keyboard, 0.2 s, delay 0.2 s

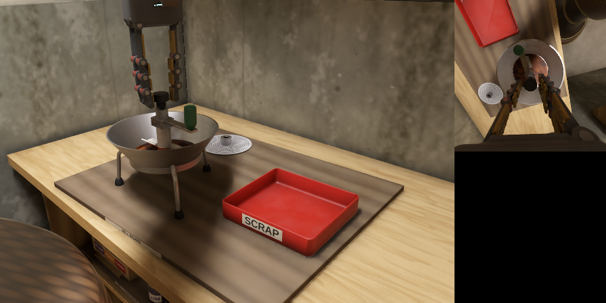R -125 192 708, 0 100 0, -85 0 -52, 40. Camera 405, -1 40 91, 100 2 0

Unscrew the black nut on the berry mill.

> f1 e23
